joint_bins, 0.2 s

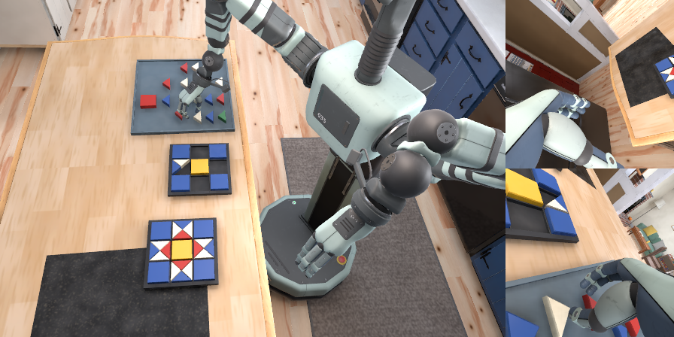R joints 140 34 -51 129 -48 18 -63, 365 -417 52, 1 1 -100, 100 1 1, 27, tips 13 19 104, 20 59 105, 6 59 105, -8 34 55. L joints 172 45 46 104 73 -26 -39, 474 281 412, 0 1 -100, -100 0 0, 81, tips 13 10 103, 18 -89 104, 3 -89 105, -11 -90 102. Torso joints 828. Base. Camera 760 390 1021, -38 -42 -82, -82 57 8

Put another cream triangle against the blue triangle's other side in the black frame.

135 136 106 134 130 146 152 85 128 128 128 128 128 128 128 128 128 128 128 128 128 128 128 128 128 128 128 255 128 128 128 128 128 128 128 128 128 128 128 128 128 128 128 128
